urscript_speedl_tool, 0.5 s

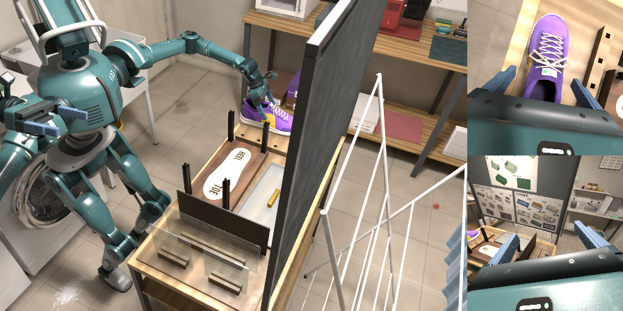R -371 535 666, 98 8 -19, -15 -34 -93, 110. L 172 934 1281, 46 87 -18, -35 -1 -94, 110. Base. Camera 1028, 2 69 73, 100 -2 0

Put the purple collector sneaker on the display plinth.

speedl(in_tool([0.000, 0.000, 0.000, 0.00, 0.00, 0.00]), a=5) # right
rq_move(0) # right
speedl(in_tool([-0.013, -0.001, 0.028, 0.00, 0.00, 0.00]), a=5) # left
rq_move(0) # left
set_base([0.000, 0.000, 0.000])
